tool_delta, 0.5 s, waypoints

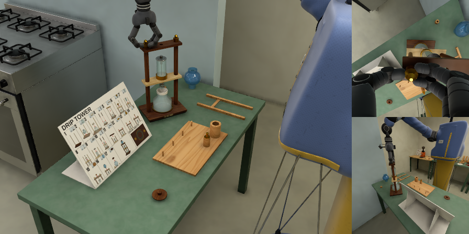R -142 741 1656, 1 100 0, 90 0 43, 14, tips 0 -20 158, 15 17 160, -15 16 158. Base. Camera 1136, 0 57 82, 100 0 0

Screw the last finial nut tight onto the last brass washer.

R500502501500499617486t500508497i500495497m500498499 B500500500
